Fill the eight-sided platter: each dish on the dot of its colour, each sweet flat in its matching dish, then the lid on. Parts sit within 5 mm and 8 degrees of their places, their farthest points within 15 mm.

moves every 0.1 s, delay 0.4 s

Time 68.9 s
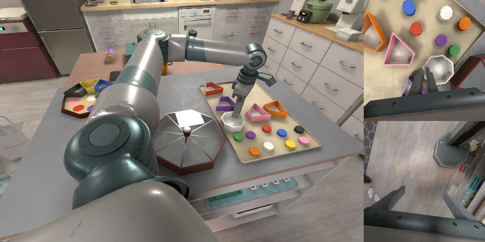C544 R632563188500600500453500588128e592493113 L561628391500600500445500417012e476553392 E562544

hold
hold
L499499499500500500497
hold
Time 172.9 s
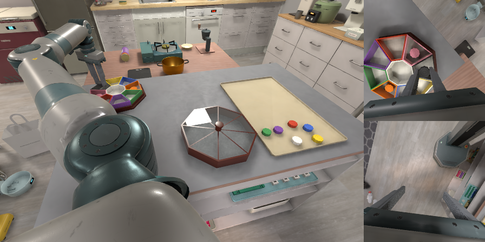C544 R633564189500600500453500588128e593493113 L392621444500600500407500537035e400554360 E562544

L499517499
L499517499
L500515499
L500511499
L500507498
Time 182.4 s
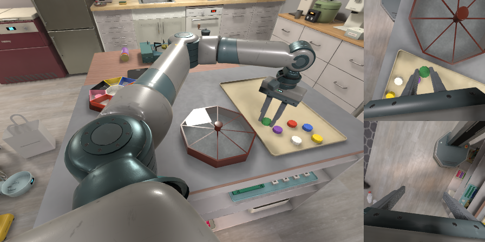C543 R632564188500600500453500588128e592493113 L584619370500600500429500570035e501554389 E562544

L418500531500493501500
L418499530500493501500
L418499530500493501500
L418499530500493501500
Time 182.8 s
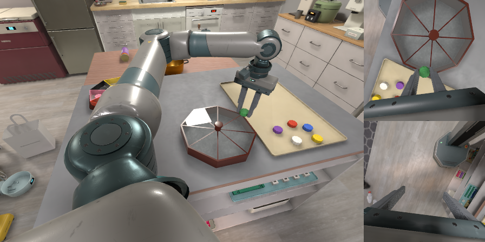C544 R632564188500600500453500588128e592493113 L559614380501600500425500566035e478553392 E562544

L418499530500493500500
L419499530500493500500
L419499530500493500500
Re501499502 L419499530500493501500e439500467
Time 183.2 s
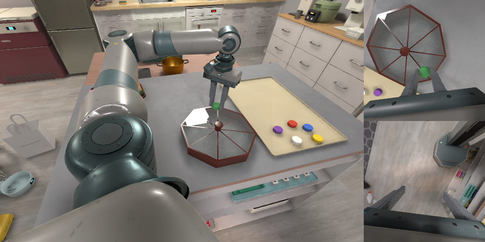C544 R632564188500600500453500588128e592493113 L533614390500600500420500560035e451553389 E562544

L418499531500493501500e444502466
L418499530500493501500
L418499530500493501500
L418499530500493501500
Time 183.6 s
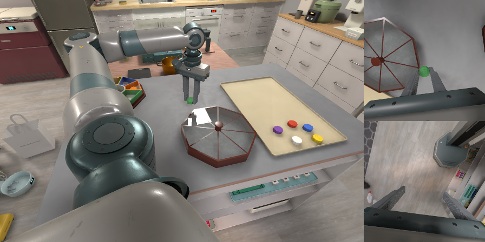C544 R632564188500600500453500588128e593493113 L509614399501600500416501554035e426552379 E562544

L419499530501493500500e464500468
L419499530501493500500e470503472
L419499529501494501500
L421499529501495501500
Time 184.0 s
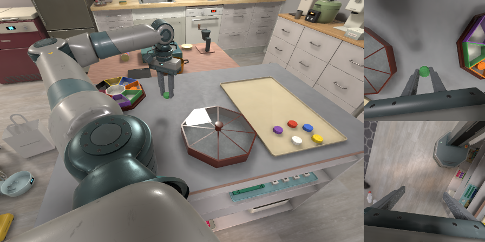C544 R633564189500600500453500588128e593493113 L479614410500600499411501546034e409553367 E562544

L430503525
L443508520
L462515513
L478520508
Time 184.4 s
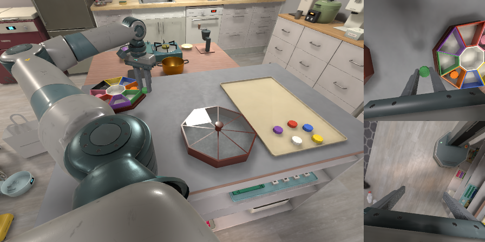C543 R633564189500600500453500588128e593493114 L453614420501600500408501539034e398553357 E562544

L490516503
hold
hold
hold
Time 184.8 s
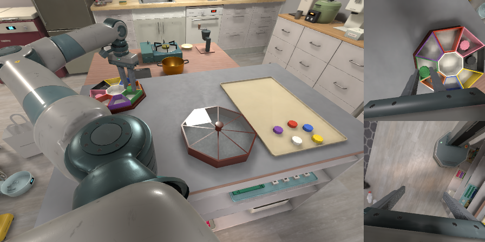C543 R633564189500600500453500588128e593493114 L435617427501600500407501538034e394552353 E562544

hold
L500499499
hold
L501499499
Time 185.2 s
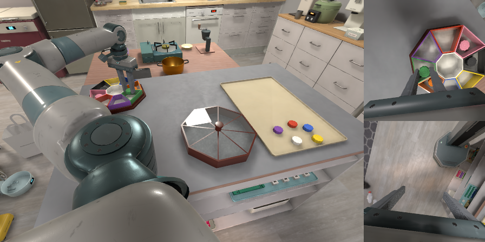C544 R633564189500600500453500588128e593492114 L433621428500600500407500538034e394553352 E562544

hold
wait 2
L500503498e499504501
L500509498e500505501
L500514499e500505501
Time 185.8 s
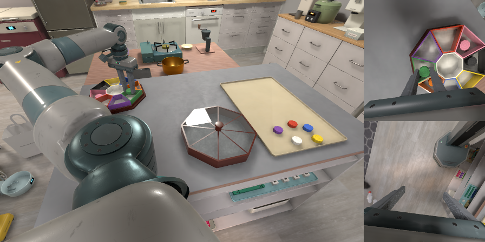C543 R633564189500600500453500588128e593492114 L434621428500600500407500538034e394553352 E562544

Re501501501 L500517499e501504501
L500517499
L500515499
L499511499
L499508499
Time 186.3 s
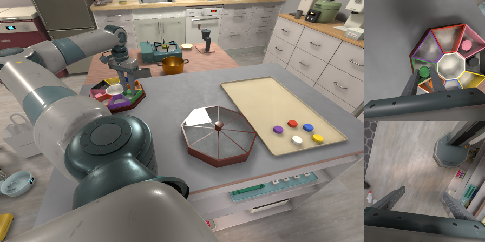C543 R633563189500600500453500588128e593492114 L434623428500600500407500538034e394553353 E562544

hold
hold
hold
hold
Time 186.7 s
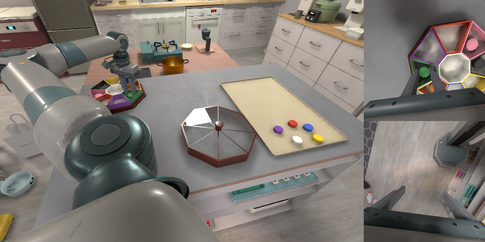C543 R633563189500600500453500588128e593493114 L434629428500600500407500538034e394554353 E562544

L500499499
hold
hold
hold
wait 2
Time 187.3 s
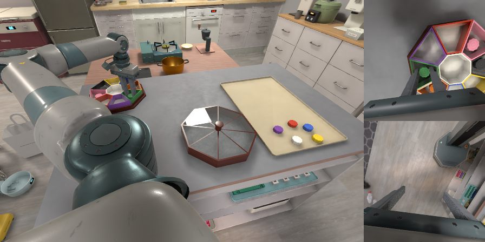C543 R633563189500600500453500588128e593493114 L434629428500600501407500538034e394554353 E562544

hold
hold
L499499499500500500505
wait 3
L500496499
L500489499
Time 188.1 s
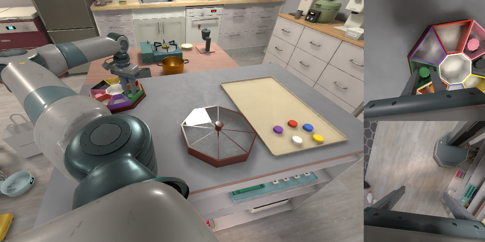C543 R633563189500600500453500588128e593493114 L434629428500600500407500538040e394554353 E562544

L500479498
L503465497
L508457495
L521460491
L535470487500499500505e507497508
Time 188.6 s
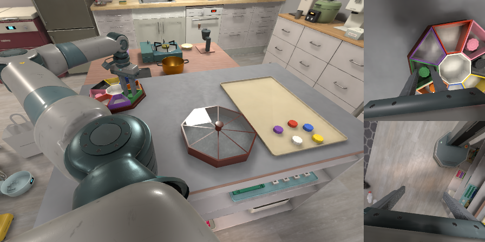C543 R633563189500600500453500588128e593493114 L434629428500600500407500538039e394554353 E562544

L554483481499498500500e513501515
L567492476499497500500e517503519
L576497473500497500500e523501524
L579499471500496500500e527501527
